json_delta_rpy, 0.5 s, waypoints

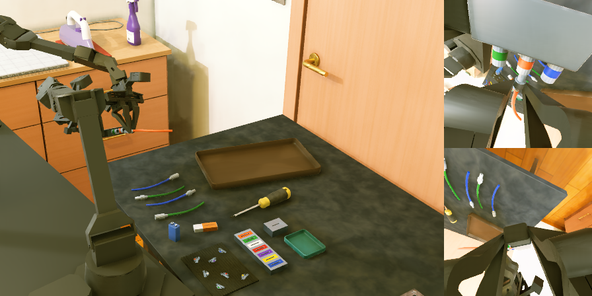R 275 -33 964, 58 -9 -81, -39 84 -37, 27. L 363 -69 966, -13 -69 -71, 90 21 -38, 13. Camera -416 -1369 1751, 57 66 -49, 76 -65 2

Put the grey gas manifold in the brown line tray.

{"right": {"position": {"x": 1.7, "y": -0.9, "z": 0.0}, "rotation": {"roll": 0.1, "pitch": 0.0, "yaw": -0.3}, "grip": 0.26}, "left": {"position": {"x": 0.0, "y": 1.7, "z": 2.9}, "rotation": {"roll": 0.8, "pitch": 0.5, "yaw": 0.0}, "grip": 0.04}}
